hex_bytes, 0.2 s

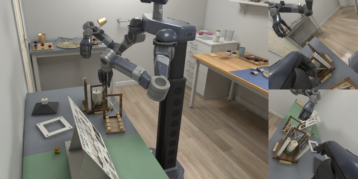R -308 508 1637, 0 98 -22, 2 -22 -98, 96, tips 15 -10 124, 21 104 125, 4 104 125, -12 104 122, -27 101 104. L -137 563 1284, -2 100 6, 22 6 -97, 12, tips 15 -33 125, 22 -60 125, 4 -60 125, -12 -61 122, -27 -63 110. Base. Camera 1647, 1 42 91, 100 -2 0

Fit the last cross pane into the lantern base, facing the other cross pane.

8008008008008008000178008008008008008008008008008008008008008008008A1933869834806846E0B8008008007F47FF800800800800800800800800800800800800800
